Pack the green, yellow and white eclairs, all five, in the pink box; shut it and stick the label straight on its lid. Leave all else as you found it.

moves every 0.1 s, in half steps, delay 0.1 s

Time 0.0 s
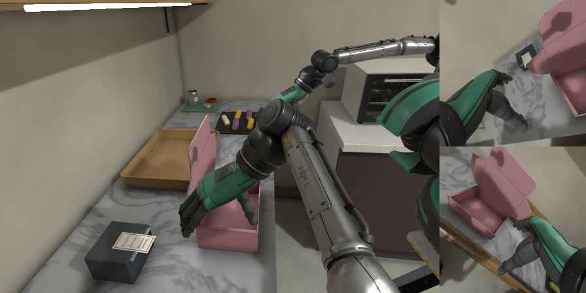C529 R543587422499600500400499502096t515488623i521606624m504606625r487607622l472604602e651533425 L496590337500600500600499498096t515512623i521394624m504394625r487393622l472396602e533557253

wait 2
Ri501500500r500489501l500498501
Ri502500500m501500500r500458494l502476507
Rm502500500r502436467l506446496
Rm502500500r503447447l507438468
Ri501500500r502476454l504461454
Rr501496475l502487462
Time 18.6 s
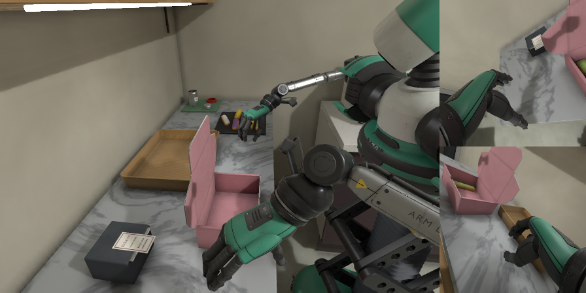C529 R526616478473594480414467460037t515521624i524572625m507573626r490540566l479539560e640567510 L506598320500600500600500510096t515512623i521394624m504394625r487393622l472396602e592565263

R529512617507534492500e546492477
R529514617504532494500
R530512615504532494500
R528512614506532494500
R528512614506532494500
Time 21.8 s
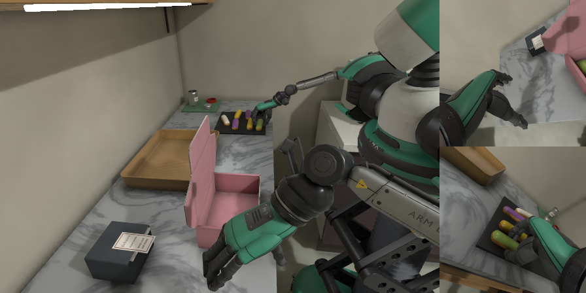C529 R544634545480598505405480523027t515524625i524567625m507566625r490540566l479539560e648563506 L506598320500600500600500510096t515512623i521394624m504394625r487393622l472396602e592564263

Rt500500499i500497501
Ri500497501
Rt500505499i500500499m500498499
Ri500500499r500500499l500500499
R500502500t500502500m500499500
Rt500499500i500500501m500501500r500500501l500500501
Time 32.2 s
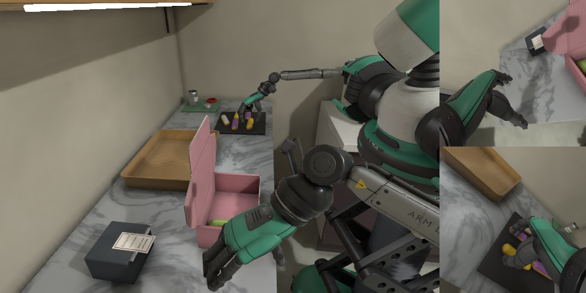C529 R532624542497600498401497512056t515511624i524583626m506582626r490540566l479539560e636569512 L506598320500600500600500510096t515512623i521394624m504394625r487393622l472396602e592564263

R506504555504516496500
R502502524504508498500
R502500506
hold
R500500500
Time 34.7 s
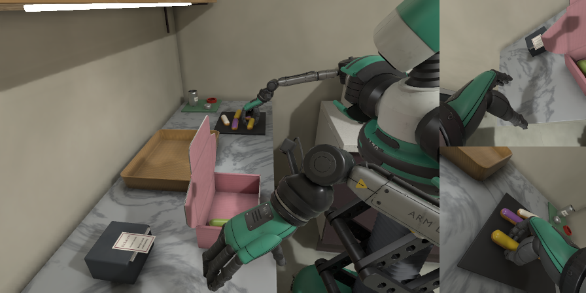C529 R533634550499600500402499521024t515524625i523564625m506563625r490540562l479539556e632568513 L506598320500600500600500510096t515512623i521394624m504394625r487393622l472396602e592564263

R493448463502490498500r500501498l500501499
R485444429504478494500
R482460398505468490500
R479476382505464490500e496496502
R477486376505462490500e486500505
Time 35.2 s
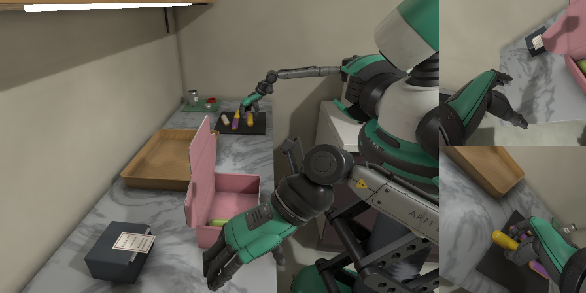C529 R529623529504600505400504500024t515524625i524564625m506563625r490541561l479540555e634566513 L506598320500600500600500510096t515512623i521394624m504394625r487393622l472396602e592564263

R477486374505462490500
R477484374505462490500
R481486374505462488500
R479486374505462488500
R479486374505462490500
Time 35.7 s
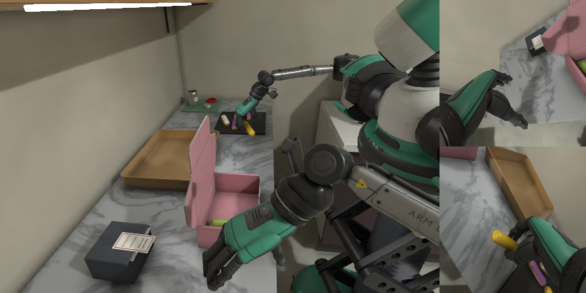C529 R524619495510598514407515465024t515524625i524564625m506563625r490541561l479540555e622564516 L506598320500600500600500510096t515512623i521394624m504394625r487393622l472396602e592564263

R479488374505462490500
R479488374505462490500
R479486374505462490500
R481486374505462490500
R481486374505462490500e382494475
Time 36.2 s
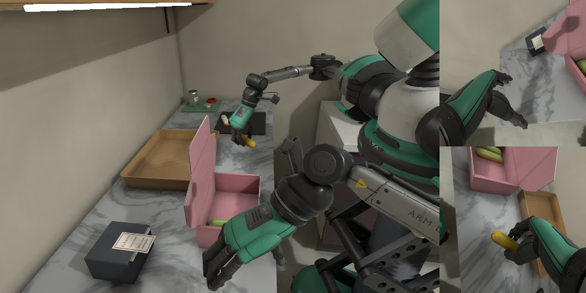C529 R518615461513596524427526436024t515524625i524564625m506563625r490541561l479540555e596564516 L506598320500600500600500510096t515512623i521394624m504394625r487393622l472396602e592564263

R479488376505462490500e380486463
R477490376507462490500e377484449
R477494374507464490500e377490433
R473500374505462490500e384492419
R471500376505462490500e393492406
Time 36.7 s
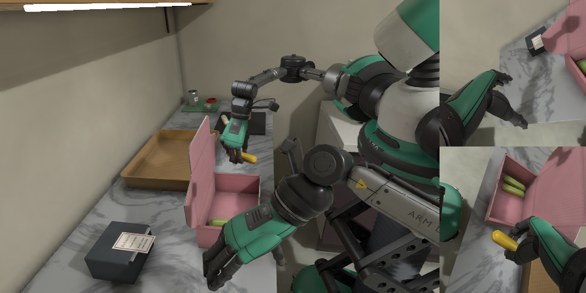C529 R512613428512593535457536417024t515525625i524564625m506563625r490541561l479540555e563560500 L506598320500600500600500510096t515512623i521394624m504394625r487393622l472396602e592564263

R471502381505464492500e407494401
R474504390505466492500e421500398
R480504414504474494500e446502418
R488502443502482496500e468502443
R494500473
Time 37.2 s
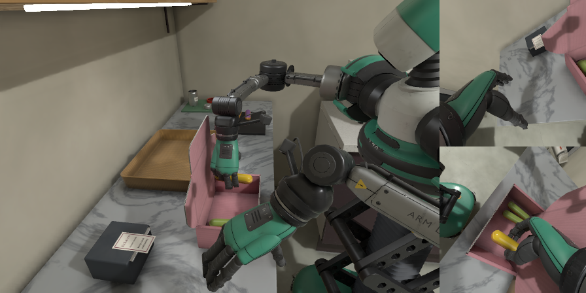C529 R505614402508590542484543411024t515525625i524564625m506563625r490541561l479540555e544560477 L506598320500600500600500510096t515512623i521394624m504394625r487393622l472396602e592564263

hold
hold
hold
R502512506
R501528514
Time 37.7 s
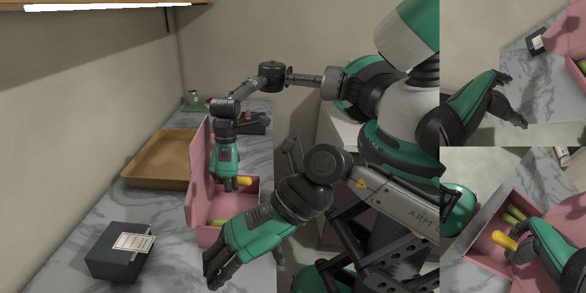C529 R505615402508591542485542411024t515525625i524564625m506563625r490541561l479540555e544560476 L506598320500600500600500510096t515512623i521394624m504394625r487393622l472396602e592564263

R502550526
R503566534
R503568534
R506562529e513518519
R506546521
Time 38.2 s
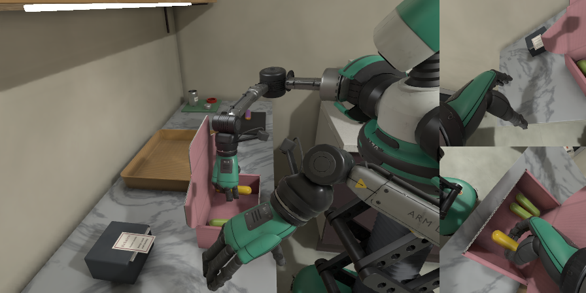C529 R506631409508591542485542411024t515525625i524564625m506563625r490541561l479540555e547567482 L506598320500600500600500510096t515512623i521394624m504394625r487393622l472396602e592564263

R503528514
R501514508
R500504502
hold
hold
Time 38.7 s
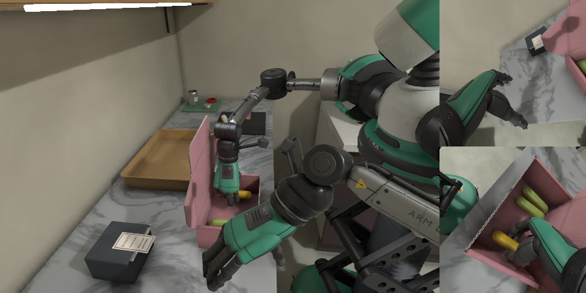C529 R506635411508591542485542411024t515525625i524564625m506563625r490541561l479540555e548568483 L506598320500600500600500510096t515512623i521394624m504394625r487393622l472396602e592564263

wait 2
Rt500503500i500499500m500498500
R500496500t499500500i500499500m500499500
Rt500499500i500501500m500501500
R500496500t500498500i500502500m500502500
R500496500t500498500i500503500m500503500
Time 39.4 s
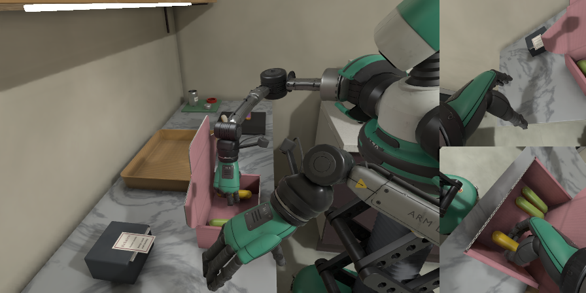C529 R506635411508591542485542411027t515523625i524565626m507564626r490541561l479540555e548568483 L506598320500600500600500510096t515512623i521394624m504394625r487393622l472396602e592564263

R500492500t500497500i500504500m500503500
R500478500t500493500i500510500m500510500r500500502l500500502
R500458498t500488500i500514500m500515500
R501428486i500513500m500514500r500500503
R505408482500502500500t500495500l500500502
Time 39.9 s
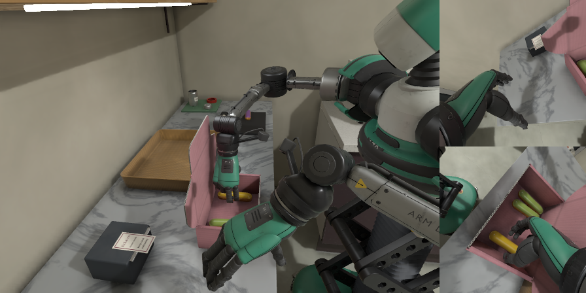C529 R506625410508591542485542411051t515513625i524579626m507579626r490541563l478540557e548565483 L506598320500600500600500510096t515512623i521394624m504394625r487393622l472396602e592564263

R515420519498512504500r500500502e520464530
R525446570498524506500r500500502
R530470607495530508500l500499501
R529488621495532508500r500499501
R527500622497532508500
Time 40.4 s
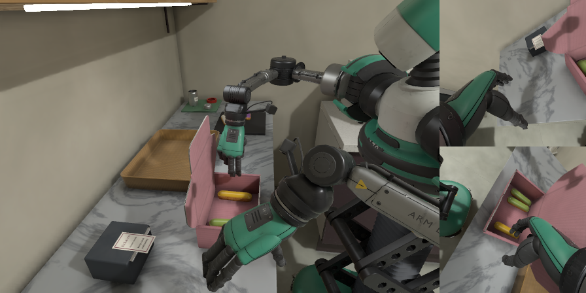C529 R513612429510593537463538415056t515511625i524582626m507582626r490541565l478539559e563561500 L506598320500600500600500510096t515512623i521394624m504394625r487393622l472396602e592564263

R519502622497532508500l501500501
R513504623497532508500
R509508625497530508500
R505510627497530508500
R503510627497530510500
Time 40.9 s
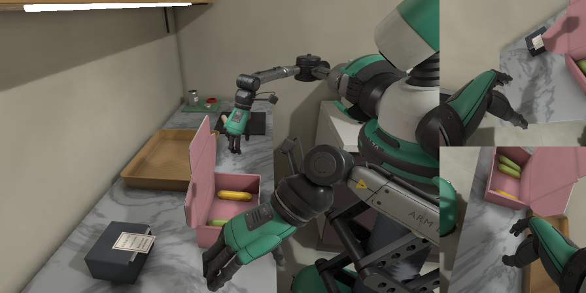C529 R516614463512595530437531429056t515511625i524582626m507582626r490540566l479539560e592563515 L506598320500600500600500510096t515512623i521394624m504394625r487393622l472396602e592564263

R503510625497530510500
R501510624497532508500
R501510624497532508500e564508503 Le502500500
R503510625497530510500
R503510625497530510500
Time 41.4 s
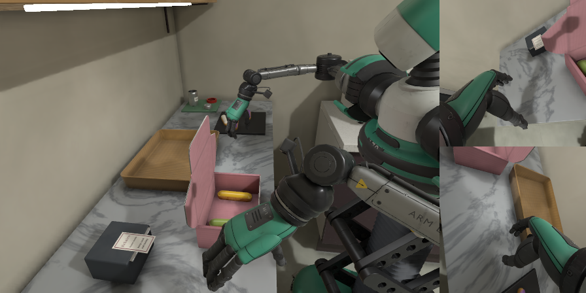C529 R517617496511597522416521449056t515511625i524582626m507582626r490540566l479539560e612564517 L506598320500600500600500510096t515512623i521394624m504394625r487393622l472396602e592564263

R505512625497532508500
R503510625497532510500
R503510625497530510500
R503510625497530510500e506508500
R503510625497532510500
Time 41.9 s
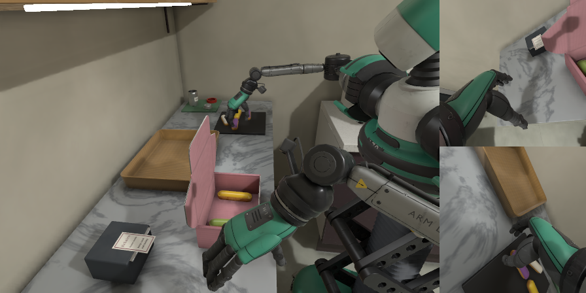C529 R517620531509598515404512476056t515511625i524582626m507582626r490540566l479539560e618565516 L506598320500600500600500510096t515512623i521394624m504394625r487393622l472396602e592564263

R503510625497532510500
R503510623497530508500
R503510623497530508500
R503510623499532510500
R501510618499530510500
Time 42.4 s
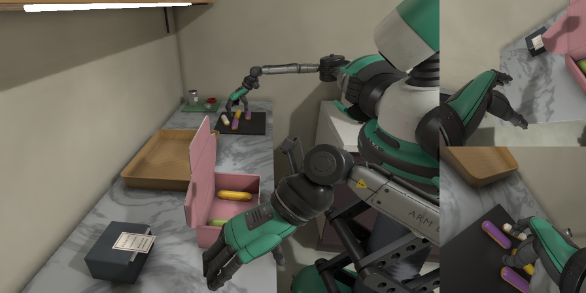C529 R518623564504600509400504505056t515511625i524582626m507582626r490540566l479539560e611565517 L506598320500600500600500510096t515512623i521394624m504394625r487393622l472396602e592564263

R502510610499528508500
R500506584500522506500
R498502554500514504500
R498500526
hold
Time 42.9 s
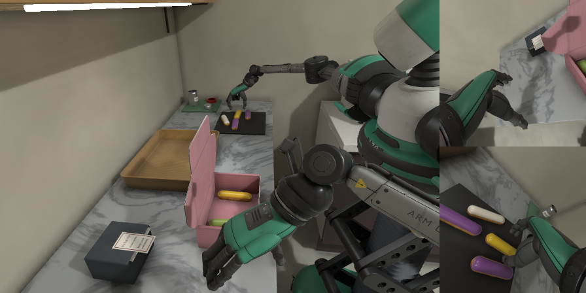C529 R519625584500600506402499522056t515511625i524582626m507582626r490540566l479539560e596565516 L506598320500600500600500510096t515512623i521394624m504394625r487393622l472396602e592564263

hold
hold
R500510496500502500500t500502500i500497500m500497500
R500522494500504500500t500504500i500495500m500494500
R502534496
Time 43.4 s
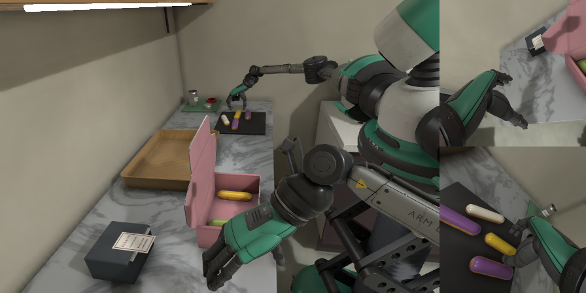C529 R519627584501600507403499523052t515513625i524580626m507580626r490540566l479539560e597566516 L506598320500600500600500510096t515512623i521394624m504394625r487393622l472396602e592564263

R502540496t500504500i500495500m500494500
R502536498t500504500i500494500m500494500
R500526498t500504500i500494500m500494500
R500514500502502500500t500505500i500494500m500494500
Rt500506500i500494500m500494500
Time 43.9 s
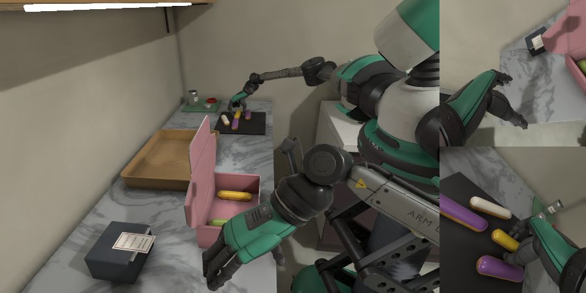C529 R519635583500600507403499524037t515519625i524571626m507570626r490540566l479539560e596567516 L506598320500600500600500510096t515512623i521394624m504394625r487393622l472396602e592564263

R502500500500500500500t500506500i500494500m500494500
Rt500506499i500493499m500494499
Rt500507499i500493499m500493499
Rt500501499i500494499m500499499
Rt500503499i500499500m500498499
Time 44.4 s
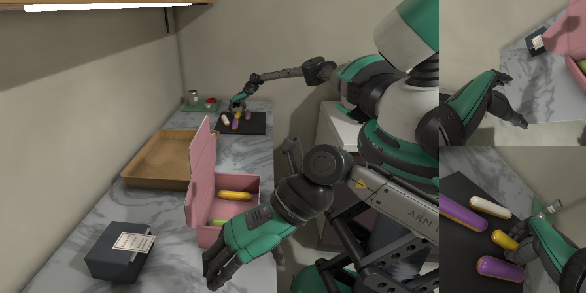C529 R519635583500600507403499524026t515523625i524565625m507565626r490540566l479539560e596567516 L506598320500600500600500510096t515512623i521394624m504394625r487393622l472396602e592564263

Rt501507499i499499500m500497499r500501498l500500498
Rr500500497
Rl500500497
R500498500r500500497
R500482500t500505499i500498499l500500498
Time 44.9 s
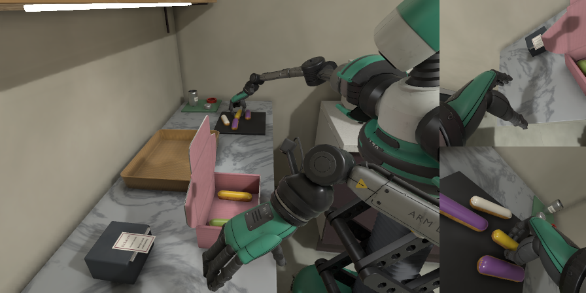C529 R519635583501600507403499524025t515525625i523565626m507565626r490540563l479540557e596567516 L506598320500600500600500510096t515512623i521394624m504394625r487393622l472396602e592564263

R498464494500498500500
R497450464500492498500r500501498l500501498
R497448430500484496500
R497460402502476496500e574502504 Le502500500
R497478383502470494500
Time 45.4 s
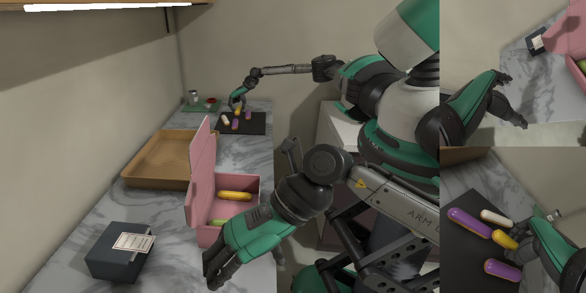C529 R519624570502600509401501513024t515525625i524565625m507564626r490541560l478541555e610565517 L506598320500600500600500510096t515512623i521394624m504394625r487393622l472396602e592564263

R495488375502468494500
R497492375503470492500
R497492373503470492500
R497490373500468494500
R497490373500468494500
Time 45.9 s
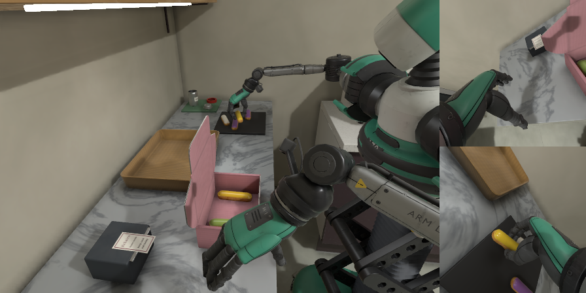C529 R518621536504599515401506484024t515525625i524565625m507564626r490541560l478541555e620565516 L506598320500600500600500510096t515512623i521394624m504394625r487393622l472396602e592564263

R497492373501468492500e500502500
R497492373503468492500e492504501
R497492373503470492500e484502503
R497490373501470492500
R497490375501468492500
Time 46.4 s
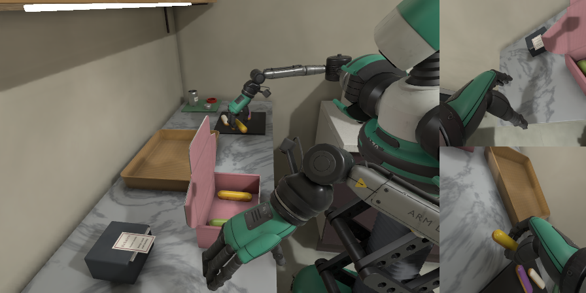C529 R517618502506598520411514457024t515525625i524565625m507564626r490541560l478541555e618565517 L506598320500600500600500510096t515512623i521394624m504394625r487393622l472396602e592564263

R497490375503468492500
R497490375502470494500
R497490375502470494500
R499488376502470494500
R499490376503470492500
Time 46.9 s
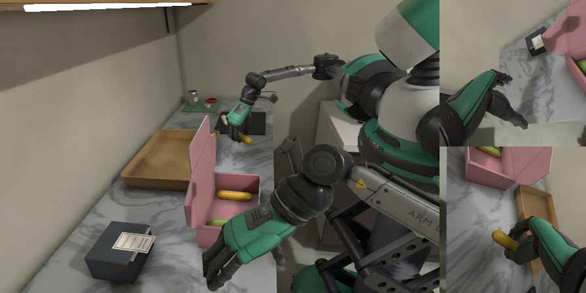C529 R516615469505597525428521434024t515525625i524565625m507564626r490541560l478541555e602563517 L506598320500600500600500510096t515512623i521394624m504394625r487393622l472396602e592564263

R497490377503470492500
R493490377502470494500
R491492375502470494500
R487496377502470494500e390490448
R481498378502470494500t499504499i500499500e391482434
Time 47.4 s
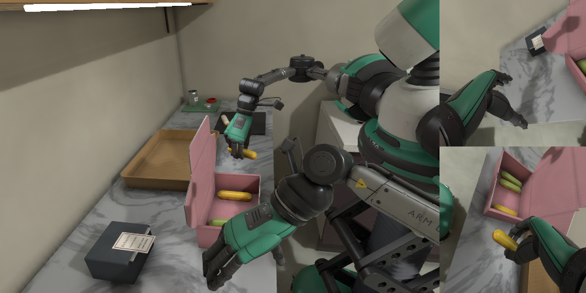C529 R514614435504595530451528417024t515525625i524565625m507564626r490541560l478541555e574562508 L506598320500600500600500510096t515512623i521394624m504394625r487393622l472396602e592564263

R475500380504470494500
R473500380502468494500
R475506384502470494500
R476504392502474496500
R480502418502480496500e451496426
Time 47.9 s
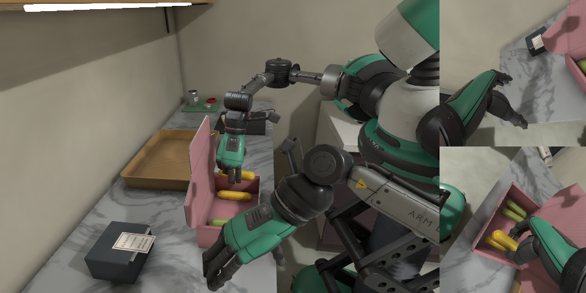C529 R507614403501594535477534409024t515525624i524565625m507564626r490541560l478541555e548561484 L506598320500600500600500510096t515512623i521394624m504394625r487393622l472396602e592564263

R486502447500486498500
R494500475
hold
hold
hold
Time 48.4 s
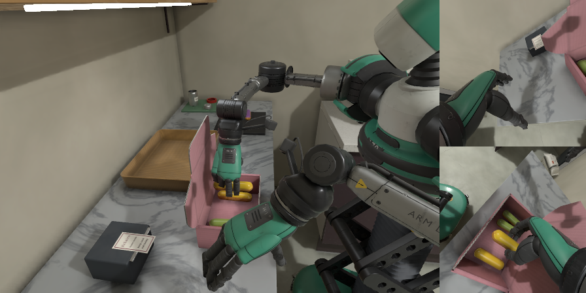C529 R505614396499594535484534407024t515525624i524565625m507564626r490541560l478541555e544560477 L506598320500600500600500510096t515512623i521394624m504394625r487393622l472396602e592564263

R498512506
R497528512500498500500
R498550522
R498566528
R500570526
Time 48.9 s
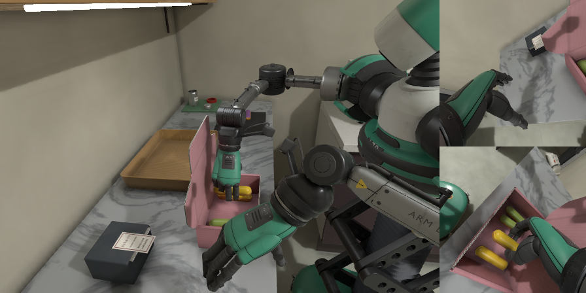C529 R504624400499594535484534407024t515525624i524565625m507564626r490541560l478541555e546565480 L506598320500600500600500510096t515512623i521394624m504394625r487393622l472396602e592564263

R504564522e509520515
R505548518
R503530512
R504514504
Rt501506499i500498499m499496498
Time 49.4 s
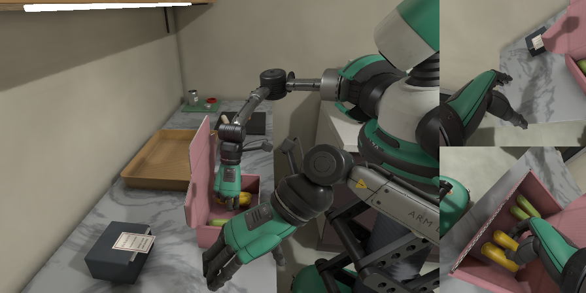C529 R505636404499594535484534407024t514525624i524565625m507564626r490541560l478541555e547569482 L506598320500600500600500510096t515512623i521394624m504394625r487393622l472396602e592564263

hold
R500498500
hold
hold
R500498500
R500496500
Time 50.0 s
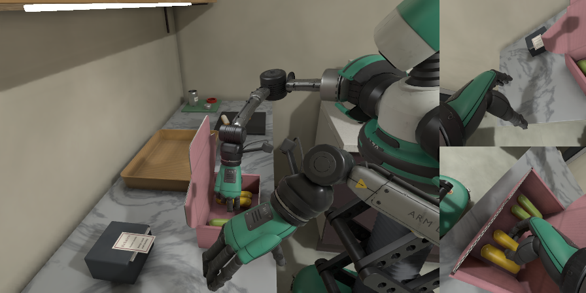C529 R505636404499594535484534407024t515525624i524564625m506564625r490541560l478541555e547569482 L506598320500600500600500510096t515512623i521394624m504394625r487393622l472396602e592564263

hold
R500498500
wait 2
Rt500503500i500499500m500499500
R500498500t500499500i500500501m500499500
R500496500i500501500m500501500
Rt500498500i500502500m500502500
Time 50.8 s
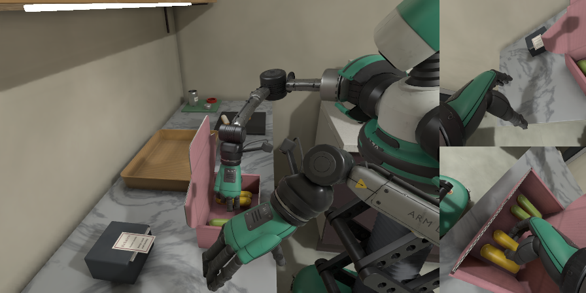C529 R505635404499594535484534407025t515524625i524565625m506564625r490541560l478541555e547569482 L506598320500600500600500510096t515512623i521394624m504394625r487393622l472396602e592564263

R500496500t500498500i500503500m500503500
R500492500t500497500i500504500m500504500
R500478500t500492500i500509500m500511500r500500502l500499502
R500456498t500488500i500514500m500515500l501498503
R501424490500502500500t500491500l500499504
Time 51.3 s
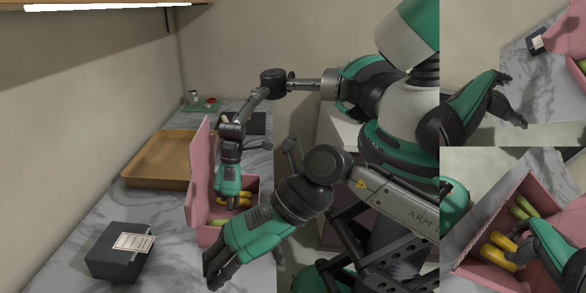C529 R505632404499594535484534407038t515519625i524572625m506572625r490541561l478540555e547567483 L506598320500600500600500510096t515512623i521394624m504394625r487393622l472396602e592564263

R507406488500504500500i500508500m500507500r500500502l501499502e498458498
R516420527498510502500l500500502
R526448578498520506500r500500502
R532474613496524506500r500500502
R531490625496526506500
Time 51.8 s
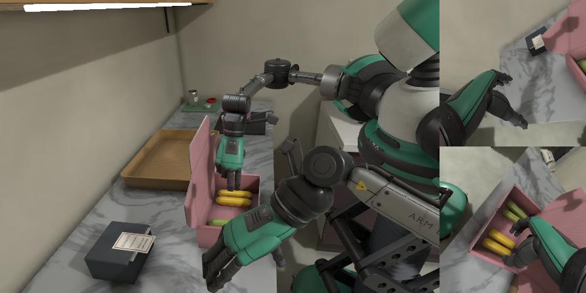C529 R509613413499594533473532409056t515512625i524582625m506582625r490541564l479539559e558560496 L506598319500600500600500510096t515512623i521394624m504394625r487393622l472396602e592564263

R523498626496526506500r500500502
R515498625496526506500r500499501
R505502627496526506500
R495504626496526506500
R485504625495526508500
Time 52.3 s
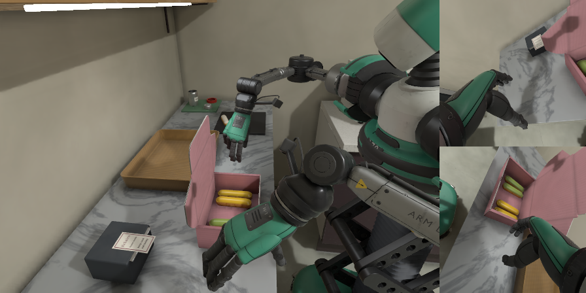C529 R513613448501596528450524417056t515511625i524582625m506582625r490540566l479539559e587563513 L506598320500600500600500510096t515512623i521394624m504394625r487393622l472396602e592564263

R480506627497526508500
R479506625498526506500
R479506625498526506500
R479506625495526508500
R479508625495524508500
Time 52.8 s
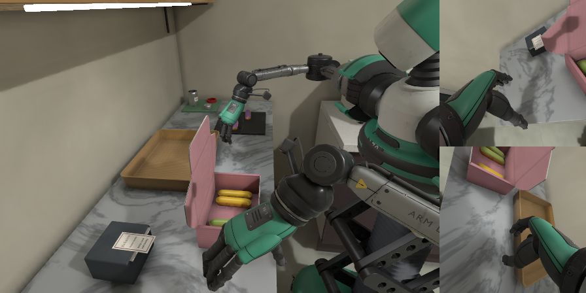C529 R508614482501597523430517431056t515511625i524582625m506582625r490540566l479539559e603563517 L506598320500600500600500510096t515512623i521394624m504394625r487393622l472396602e592564263

R479506625497524508500
R479506625497526508500e512504501
R481508625497526508500e504506500
R483512623497526508500e498504500
R487512623495526508500e492500499
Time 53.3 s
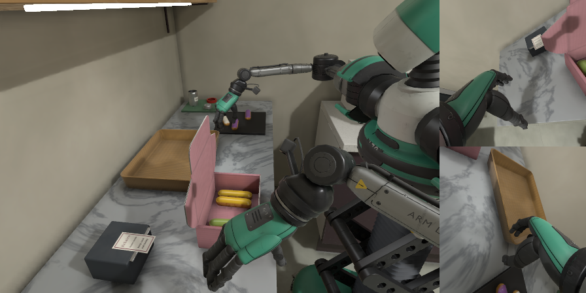C529 R502617516499598519414509449056t515511625i524582625m506582625r490540566l479539559e605564517 L506598320500600500600500510096t515512623i521394624m504394625r487393622l472396602e592565263

R493516624495524508500e486500499
R497520624497524508500
R497522622497526508500
R497522618498526506500
R498520610498522506500e446506492
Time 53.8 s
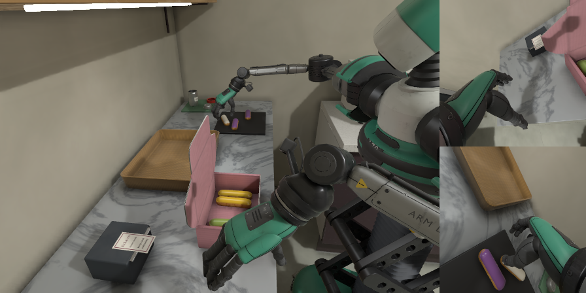C529 R501622550496599514404500471056t515511625i524582625m506582625r490540566l479539559e598565516 L506598320500600500600500510096t515512623i521394624m504394625r487393622l472396602e592565263

R498514584500516506500e453502490
R498506554502512504500
R498504526
R499500508500502500500
hold
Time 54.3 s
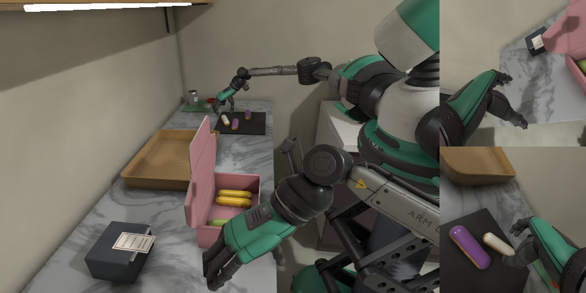C529 R500625566494599513402497482056t515511625i524582625m506582625r490540566l479539559e589566514 L506598320500600500600500510096t515512623i521394624m504394625r487393622l472396602e592564263

R500500498
R500502498t500503500i500497500m500497500
R502510498500502500500t500505500i500495500m500495500
R504520496m500495500
R506532496500504500500t500504500i500495500m500495500
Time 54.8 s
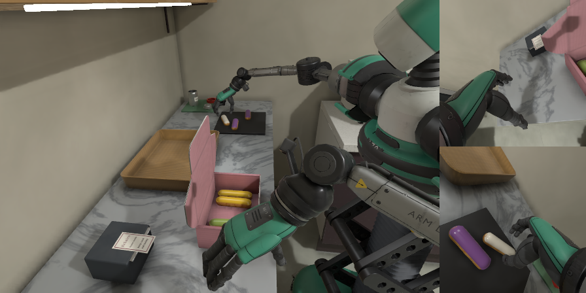C529 R500626566495599513401497484049t515515625i524579625m506579625r490540566l479539559e590566514 L506598320500600500600500510096t515512623i521394624m504394625r487393622l472396602e592564263

R504540496t500504500i500495500m500495500
R502536496t500504500i500495500m500495500
R500528498t500504500i500495500m500495500
R500514500t500504500i500495500m500495500
Rt500505500i500495500m500495500
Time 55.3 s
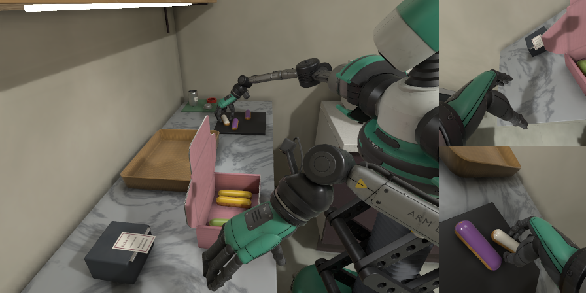C529 R501635565495599513401497485036t515520625i524572625m506571625r490540566l479539559e589568514 L506598320500600500600500510096t515512623i521394624m504394625r487393622l472396602e592564263

Rt500505500i500495500m500495500
Rt500505500i500495500m500495500
Rt500505500i499494500m500494500
Rt500500499i499494500m500500499
Ri500493499
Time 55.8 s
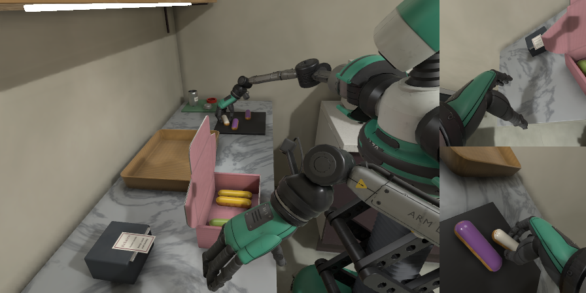C529 R501635565495599513401497485027t515524625i524567626m506566626r490540566l479539559e589568514 L506598320500600500600500510096t515512623i521394624m504394625r487393622l472396602e592564263

Rt500505499i500497499m500497499
Rt500509499m500495499r500501498l500500498
Rr500500497
R502498500l501500497
R500484500t501506499i499497499r500500497l501501498
